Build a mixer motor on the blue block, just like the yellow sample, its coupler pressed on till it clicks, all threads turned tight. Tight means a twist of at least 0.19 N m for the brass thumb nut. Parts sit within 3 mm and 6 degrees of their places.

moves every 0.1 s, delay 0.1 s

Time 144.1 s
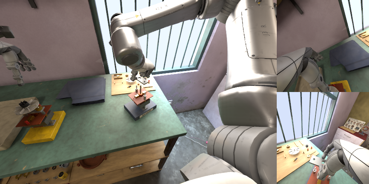C541 R501571359480594529580499559012t516531623i520569624m507549568r489546561e567497343 L388555342500600500546500411104t509510633i525388635m506387635r489387631e357545251 E473541

R502515497t502518493
R501510498
R501504498
hold
R501500499
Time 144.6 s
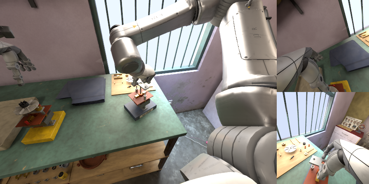C541 R501577358482594529582498558012t516531623i520570624m507549568r489546561e565499344 L388555341500600500546500411104t509510633i525388635m506387635r489387631e357545251 E473541

hold
hold
hold
hold
R500499499498502498500
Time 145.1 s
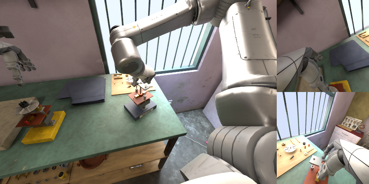C541 R501577358482594529582498558012t516531623i520570624m507549568r489546561e565499345 L388555341500600500546500411104t509510633i525388635m506387635r489387631e357545251 E473541

R500499499496504496500
R500503499497504497500
R500506499e493501502
R500507499
R500507498
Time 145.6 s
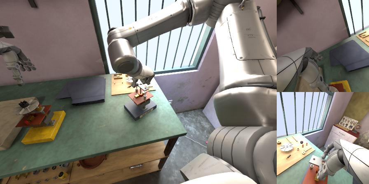C541 R501579358487596526584497554012t516531623i520570624m507549568r489546561e562499345 L388556341500600500546500411104t509510633i525388635m506387635r489387631e357545251 E473541

R501508499
R501508499
R501506499
R501504499
R501503499
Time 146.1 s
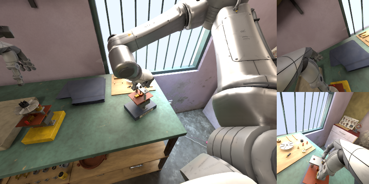C541 R501584358486596526584497554012t516531623i520570624m507549568r489546561e560501347 L388555341500600500546500411104t509510633i525388635m506387635r489387631e357545251 E473541

R501503499
R500503499
R500502499t505519493
hold
hold
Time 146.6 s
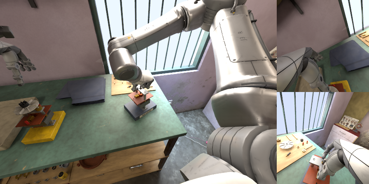C541 R501586358486596526584497554012t516531623i520570624m507549568r489546561e560502347 L388555341500600500546500411104t509510633i525388635m506387635r489387631e357545251 E473541

Rt505518493
Rt505518493
R501500499t505518493
R501503499t505518494
R501506499t505518494
R500507499t505519494
R500507499t505519493
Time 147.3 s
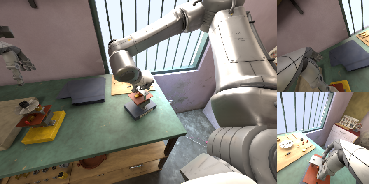C541 R501588358486596526584497554012t516531623i520570624m507549568r489546561e559503348 L388555341500600500546500411104t509510633i525388635m506387635r489387631e357545251 E473541

R500504499501500501500t505519493
R501501498t506518493
Rt506518493
Rt506518493
Rt506518493
Rt506518493
Rt505514495i501486493
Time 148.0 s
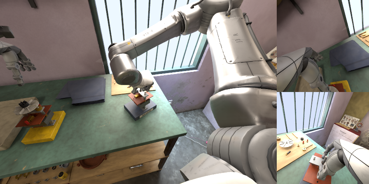C541 R501589357486595527584498554012t516531623i520570624m507549568r489546561e559504349 L388555341500600500546500411104t509510633i525388635m506387635r489387631e357545251 E473541

Rt502505499i500495498
Rt500499500i500501500
hold
Rt500498500i500501500
Rt500497500i500503500m500499502r500499502
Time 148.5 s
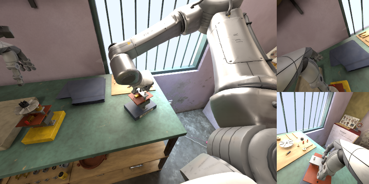C541 R501589357486595527584498554013t516530623i520571624m507549568r489546561e559504349 L388555341500600500546500411104t509510633i525388635m506387635r489387631e357545251 E473541

R500498500t499495500i498505500m500498507r500499505
R500493500t499494499i498507499m500498508r500499506
R501487499m500499508r500499506
R501477498m500500505r500499505
R501469499500499500500i499500500m500501504r500499504
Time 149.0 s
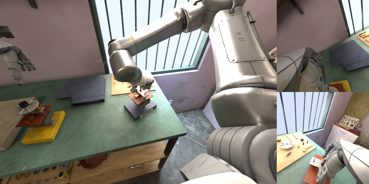C541 R501585357486595527584498554022t515524622i518578624m507546577r489544568e560503348 L388556341500600500546500411104t509510633i525388635m506387635r489387631e357545251 E473541

R500466501499498500500e510484488
R499468503499497499500
R498477507500493498500
R497487512499489498500
R496498517499485498500
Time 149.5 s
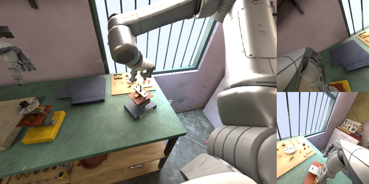C541 R500570361485596524578497563023t515524622i517577624m507547580r489544571e567496342 L388555342500600500546500411104t509510633i525388635m506387635r489387631e357545251 E473541

R495507519499483498500
R495513519499482497500
R495516519498482497500
R494518519498482498500
R494519519499482498500
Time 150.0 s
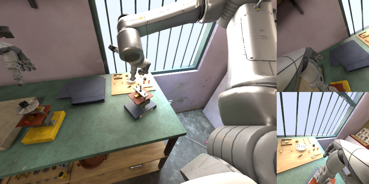C541 R497576370484598516557496582023t515524622i517577624m507547580r489544571e571500343 L388555342500600500546500411104t509510633i525388635m506387635r489387631e357545251 E473541

R495518519499482498500
R495518519499482498500
R494519519499482498500
R494519519499482498500e504511504
R494518519499482498500
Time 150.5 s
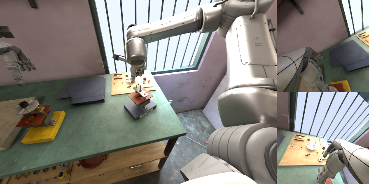C541 R493587382486599507523497597023t515524622i517577624m507547580r489544571e576508346 L388555341500600500546500411104t509510633i525388635m506387635r489387631e356545251 E473541

R494518518500482497500
R494518518501482497500
R494519518502482498500
R494519518502482498500
R494519519501482498500
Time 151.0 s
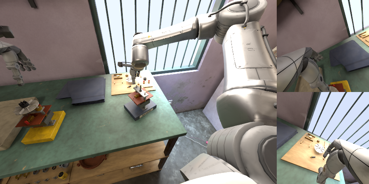C541 R490597392491599504490495599023t515524622i517577624m507547580r489544571e577514349 L388555341500600500546500411104t509510633i525388635m506387635r489387631e357545251 E473541

R493519518501482497500
R493519518501482497500
R493519518501482498500
R493519518501482498500
R494517517501484498500
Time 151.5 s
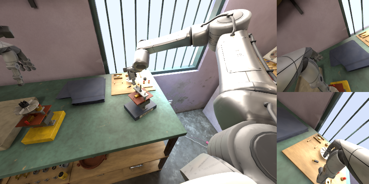C541 R487606401496600502461496592023t515524622i517577624m507547580r489544571e575520351 L388555341500600500546500411104t509510633i525388635m506387635r489387631e357545251 E473541

R495515514501486498500e491513507
R496511510501489499500e493510505
R498506505501493500500
R499503502
hold
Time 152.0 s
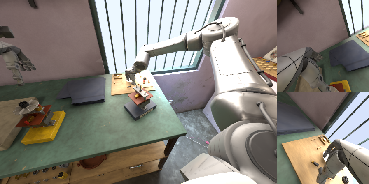C541 R485613407498600503443497582023t515524622i517577624m507547580r489544571e572525354 L388555341500600500546500411104t509510633i525388635m506387635r489387631e357545251 E473541

hold
hold
hold
R497503496t500503500i500496500
R494508494t501505500i501495500
R493513494i501495500
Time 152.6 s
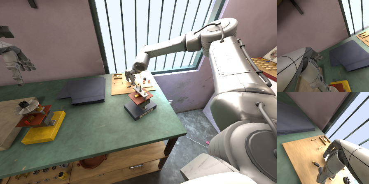C541 R484614407498600503443496582020t516525622i517575624m507547580r489544571e572526354 L388555341500600500546500411104t509510633i525388635m506387635r489387631e356545251 E473541

R495516495500501500500t501504500i501495500
R498515497t500504500i500496500
R500511498t501504501i500497500
R501506499t500501500i500498499
Rt500506498i501492497m500500498r500500498
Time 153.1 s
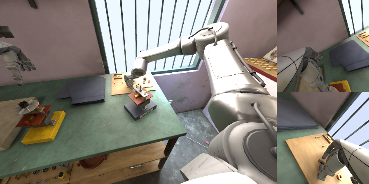C541 R482621406498600503444496583010t517532622i518569624m507547580r489544571e569529356 L388555341500600500546500411104t509510633i525388635m506387635r489387631e357545251 E473541

R500501499t500508498i501491497m500500496r500500497
Rt500509498i501491497r500500497
Rt499497501i499505502m500500502r500500502
Rt499494502
Rt499493503i499508503
